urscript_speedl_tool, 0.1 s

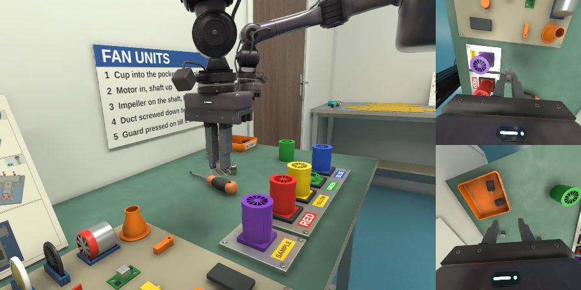R 90 143 950, -10 99 -8, 66 0 -75, 42. L -3 144 437, 0 100 0, -81 0 58, 14. Base. Camera 281, -1 25 97, 100 4 0

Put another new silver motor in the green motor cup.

speedl(in_tool([-0.208, 0.145, 0.024, -0.04, 0.08, 0.01]), a=5) # right
rq_move(157) # right
speedl(in_tool([0.000, 0.000, 0.000, 0.00, 0.00, 0.00]), a=5) # left
rq_move(239) # left
set_base([0.000, 0.000, 0.00])
